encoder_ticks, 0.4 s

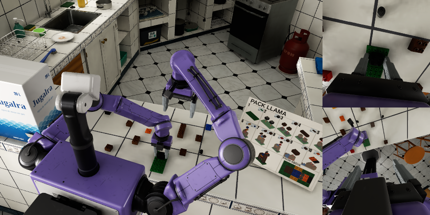R joints 154 46 70 98 15 -145 111, 373 -201 416, 0 0 -100, 0 -100 0, 94. L joints 117 -13 51 77 114 68 54, 458 -107 27, 0 0 -100, 8 -100 0, 44. Torso joints 783. Base. Camera -381 -397 1084, 72 25 -65, 34 -94 2
3800,2568,2845,3163,2218,401,3312,94,3376,1896,2625,2919,3341,2826,2659,44,783,0,0,2048

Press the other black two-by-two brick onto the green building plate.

3801,2568,2845,3164,2218,401,3313,94,3395,1906,2635,2927,3345,2842,2649,45,783,0,0,2048
